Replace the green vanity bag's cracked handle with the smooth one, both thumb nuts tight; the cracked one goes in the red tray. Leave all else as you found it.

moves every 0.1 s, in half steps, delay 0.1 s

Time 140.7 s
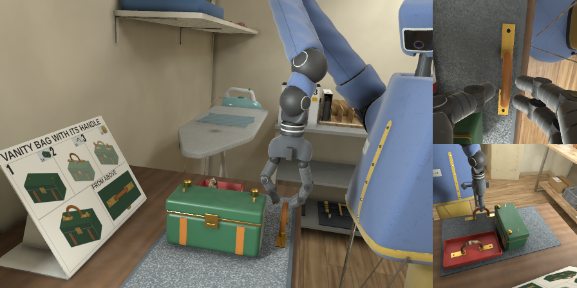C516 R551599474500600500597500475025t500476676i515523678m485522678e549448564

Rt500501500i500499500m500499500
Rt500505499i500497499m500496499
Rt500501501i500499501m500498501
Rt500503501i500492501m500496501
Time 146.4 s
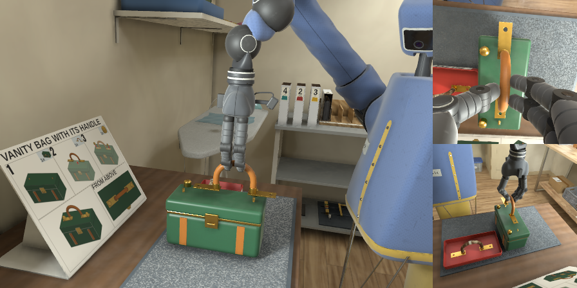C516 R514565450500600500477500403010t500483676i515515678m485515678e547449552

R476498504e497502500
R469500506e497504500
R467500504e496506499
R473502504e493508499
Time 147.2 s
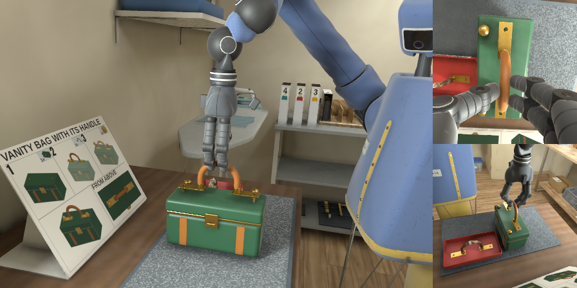C516 R504566452500600500477500403010t500483676i515515678m485515678e546451552

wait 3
R500498500
R501500501
R503502500
R501502499
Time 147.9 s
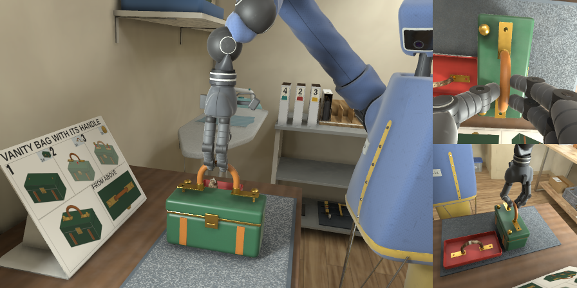C516 R504567452500600500477500403010t500483676i515515678m485515678e546451552

R501502499
R501504499
R501504499
R503504497
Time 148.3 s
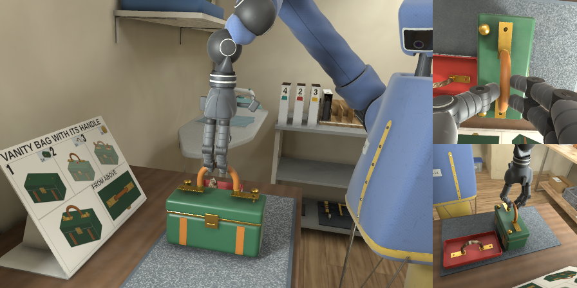C516 R504568452500600500477500403010t500483676i515515678m485515678e545451552

hold
hold
hold
R501502499
R501506499t500507497i500493497m500493497
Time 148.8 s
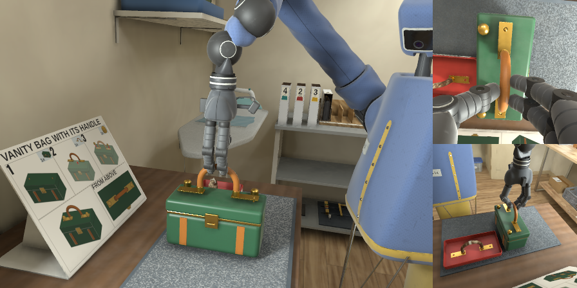C516 R504569452500600500477500403010t500483676i515515678m485515678e545452552

R501506499t500502499i500498499m500498499
Rt500499500i500501500m500501500
R503500500t500498500i500502500m500502500
Rt500497500i500503500m500503500
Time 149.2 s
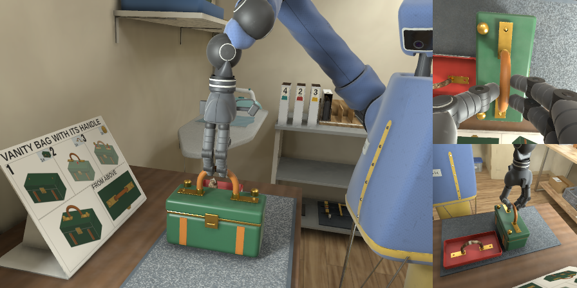C516 R504570452500600500477500403012t500482676i515516678m485516678e544452552

Rt500496500i500504500m500504500
Rt500494500i500506500m500507500
Ri500505500
R503492497t500498500m500503500
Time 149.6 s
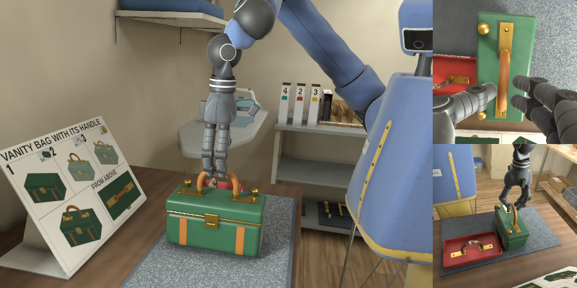C516 R504570452500600500477500403021t500477676i515520678m485520678e544453552

R504472499
R511454500e523478506
R535448507e530472518
R559452514500500500500e530474533
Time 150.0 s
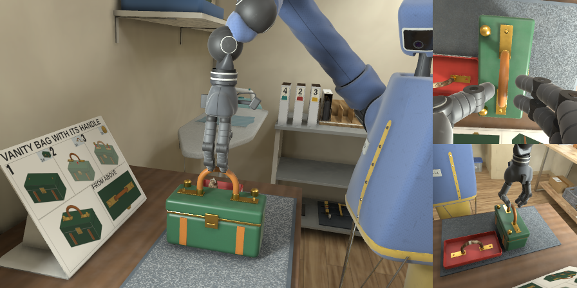C516 R505565452500600500477500403026t500475676i515523678m485523678e547450553

R581472521e521480541
R589496524e510492544
R575528519e493508533
R555552513e479522518
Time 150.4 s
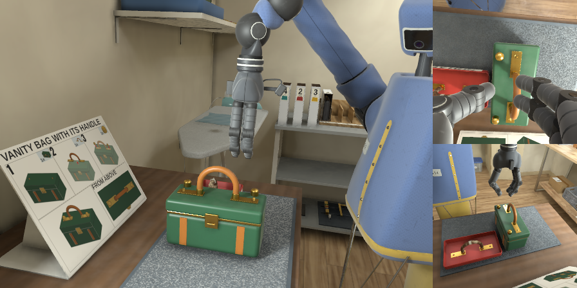C516 R521559457499600500477500403026t500475676i515524678m485523678e552445562

R530562504e469530506
R510558499e469530497
R503550497e472526494
R503536497500502500500e477522497
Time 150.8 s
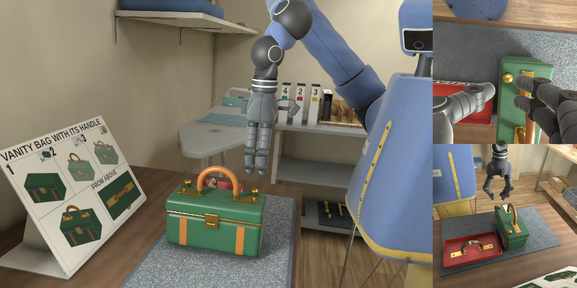C516 R528571459500600500477500403026t500475676i515524678m485523678e547450563

R503518497e486514500
Re494506503
R501500499
hold
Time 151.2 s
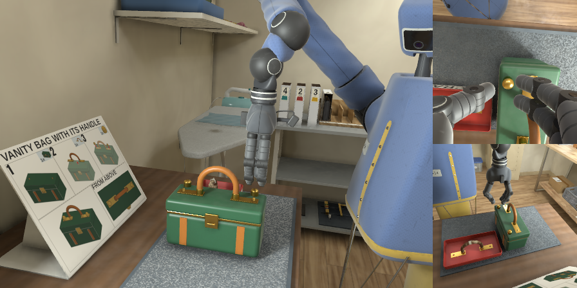C516 R528577459500600500476500403026t500475676i515524678m485523678e544453562

R501498499
hold
R501508499i500499500m500499500
R500528497t500504499i500496499m500496499
R499538496t500501500i500499500m500499500
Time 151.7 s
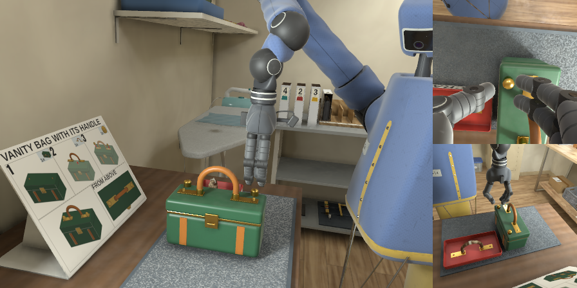C516 R528577459500600500476500403026t500475676i515523678m485523678e544453562

R499532496t500505499i500496499m500496499e484516493
R503518497t500500501i500499500m500499500
Rt500504499i500496499m500496499
R501500499t500500501i500500501m500499500
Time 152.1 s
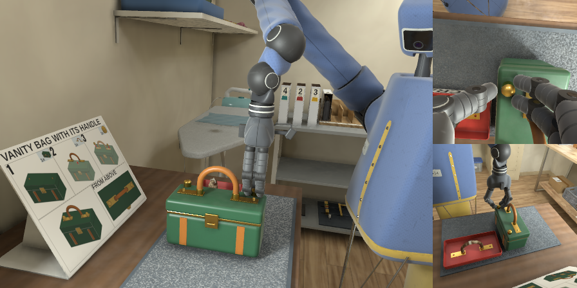C516 R528584459500600500476500403019t500478676i515520677m485520677e541456561

Rt500499501i500501501m500501501
Rt500498501m500502501
hold
hold
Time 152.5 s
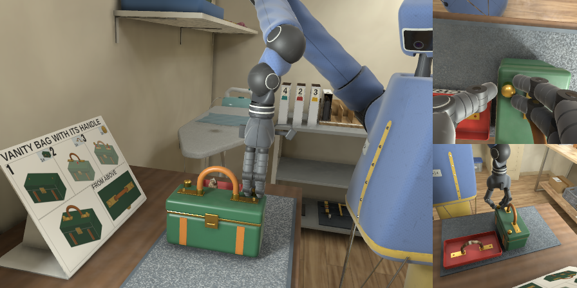C516 R528585459500600500476500403020t500478677i515520678m485520678e541457561

R503500497i500502500
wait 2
Rt500505500i500497500m500496500
R501502499i500496500m500495500
Rt500505500i500496500
R501502499t500505500i500496500m500495500
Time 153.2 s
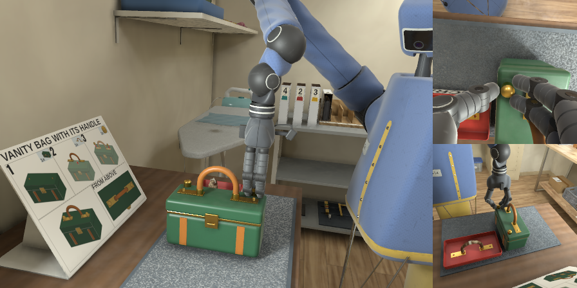C516 R528585459500600500476500403014t500482677i515519678m485517678e541457561

Ri500496500
Rt500501499i500499500m500500501
Rt500504498i500498499m500498499
Rt500507497i500496498m500496498
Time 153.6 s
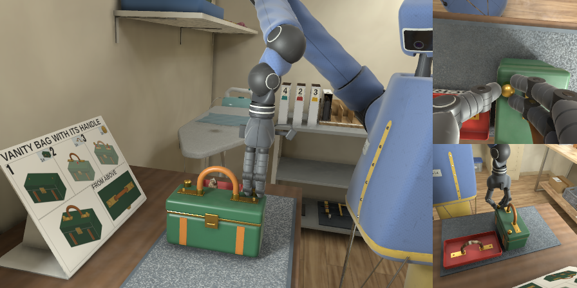C516 R528585459500600500476500403010t500483677i515517678m485516678e541457561

Rt500509497i500494498m500494498
Rt500508497m500494498
Rm500494498
Ri500494498
R501500499
R501490499
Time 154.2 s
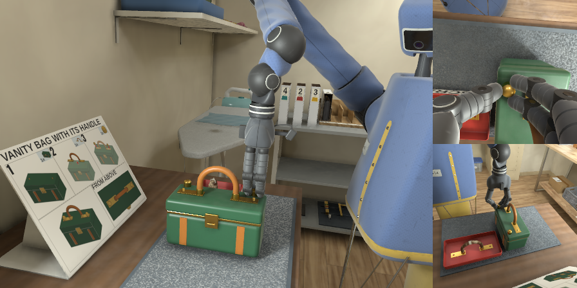C516 R528585459500600500476500403008t500485676i515516677m485515677e540457561

R501478496
R500476486500498500500
R499482473500496500500
R497490466500496500500
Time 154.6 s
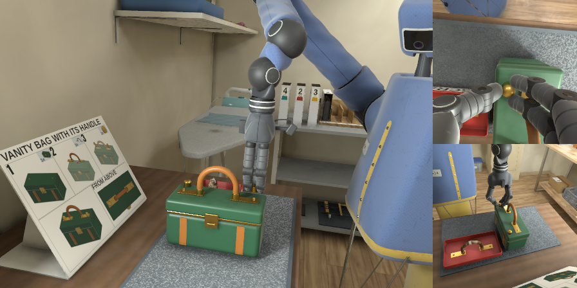C516 R528581457500600500477500403008t500485676i515516677m485515677e542455560

R497496463500496500500e500498466
R499500467500494500500
R500502475
R500500486500498500500
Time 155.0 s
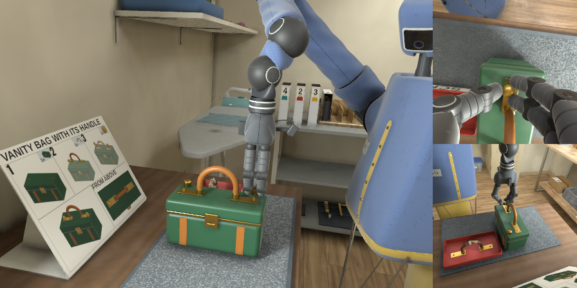C516 R527581450500600500481500402008t500485676i515516677m485515677e542455554

hold
R501498499
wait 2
R500500500
R497504500
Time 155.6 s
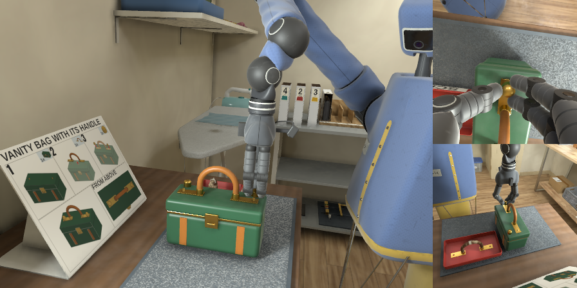C516 R527581449500600500482500402008t500485676i515516677m485515677e542455552

hold
R501502499
R501504499
R501504499
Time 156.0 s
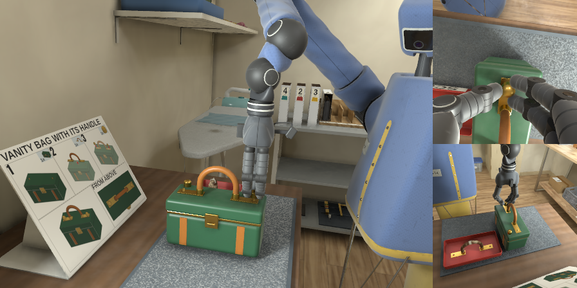C516 R526582449500600500482500402008t500485676i515516677m485515677e541456552

R501504499
hold
R504500499
hold
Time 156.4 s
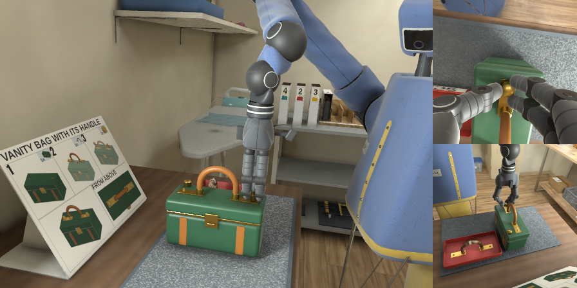C516 R526583449500600500482500402007t500485676i515516677m485514677e541456552

R501498499
hold
R501498499500506500500t500509497i500493498m500493498
R504498499500530500500t500510496i500492497m500492497
R504498499500556500500e486516503
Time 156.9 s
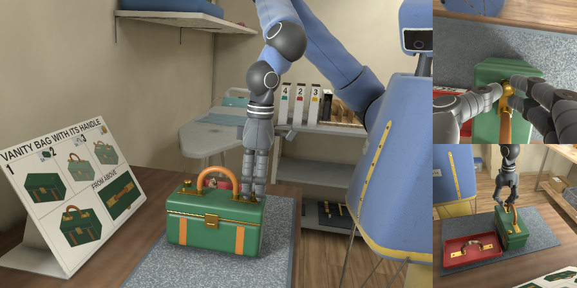C516 R526583449500600500480500402007t500485676i515516677m485514677e540457552

R503500497500568500500i500492497
R503500497500568500500t500507497i500494498m500494498
R503498497500540500500t500502499i500498499m500498499
Rt500499500i500501500m500501500
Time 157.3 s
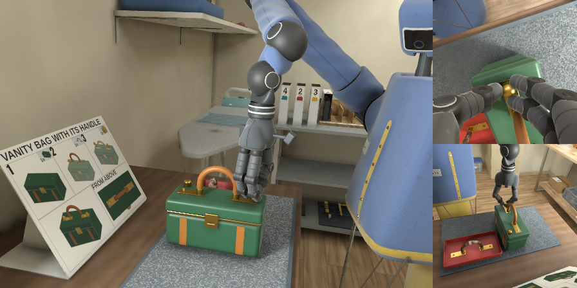C516 R527583449500600500437500422007t500486676i515516677m485514677e536461553

Rt500498500i500502500m500503500
R501498499500494500500t500497500i500504500m500504500e506496497
R500500500500468500500t500497500i500504500m500504500e511488494
R500498500501438501500t500497500i500504500m500503500
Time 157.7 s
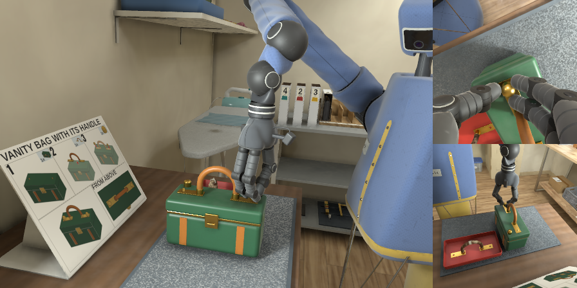C516 R527583449500600500435500424012t500483677i515518677m485517677e537461553

R499498499500418500500i500502500m500501500
R499498499500408500500t500498500i500500501e523476492
R499498499500404500500t500498500i500499500m500501500
R501498499499404501500t500503500m500499501e525472489
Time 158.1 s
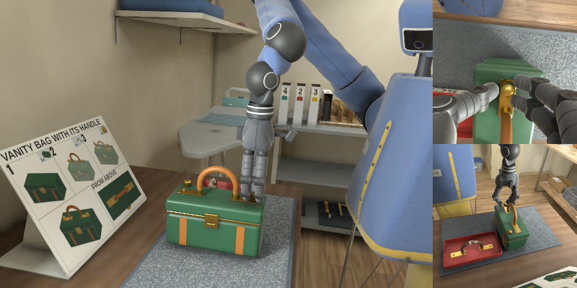C516 R526583449500600500488500401018t500480677i515521678m485519677e541456551

R499500499499410501500t500505500i500495500m500496501
R500498497501422501500
R500498497500452500500t500504500m500495500
R501498499500482500500t500501500i500499500m500499499
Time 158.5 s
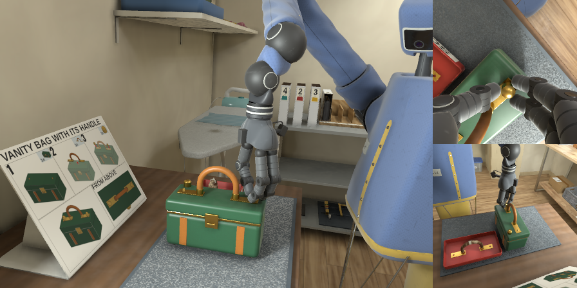C516 R525583449500600500553500415012t500483677i515518678m485517679e547450549

R500498500500496500500t500505498i500498499m500497498
R501498499500502500500t500508496i500495498m500493497
R504498499500526500500t500511495i500492497m500490497e496506504
R504498499500556500500t500509496i500493497m500492497
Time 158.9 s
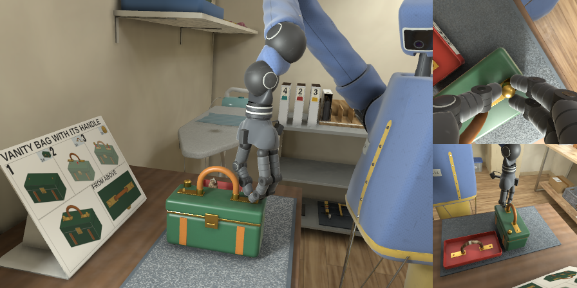C516 R525583449500600500559500420009t500485676i515516678m485516678e547450549

R504498499500578500500t500509496m500492497e476524513
R506498500500590500500t500510496m500492497
R504498499500594500500e472528511
R504496499500594500500
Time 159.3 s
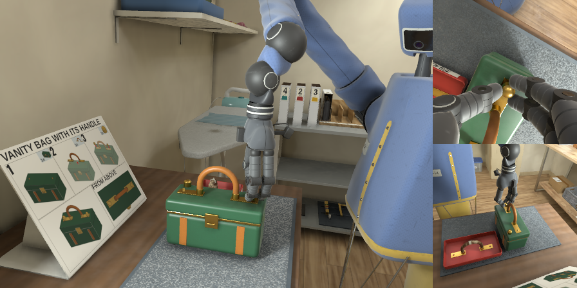C516 R526583449500600500508500400007t500486676i515515677m485515678e542455551

R506496497501590499500e476528507
R504496496501582499500
R503498497500562500500t500505498i500496499m500495499
R501496499500528500500t500501500i500499500m500499500
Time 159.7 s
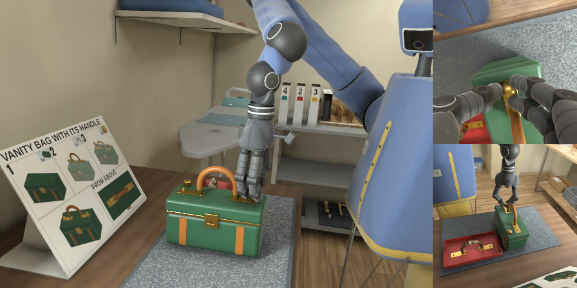C516 R526583449500600500443500418007t500486676i515515677m485515678e537460553

Rt500499500i500501500m500501500
R501498499t500498500i500503500m500503500
R501498499500484500500t500497499i500504499m500504499e506492497
R501498499500454500500
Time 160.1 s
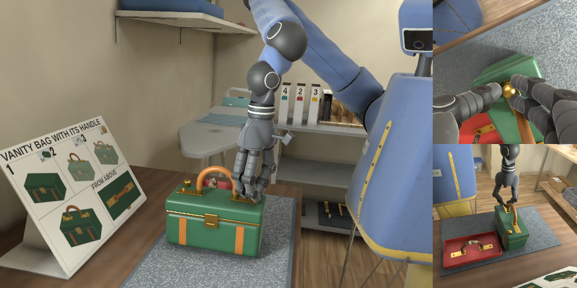C516 R526583449500600500433500426011t500484676i515517678m485517678e536462553

R500498500500428500500t500498500i500502500
R499498499499414501500t500497500i500500501m500501500e521476493
R499498499499406501500t500497501i500500501
R501498499501402501500e527472487
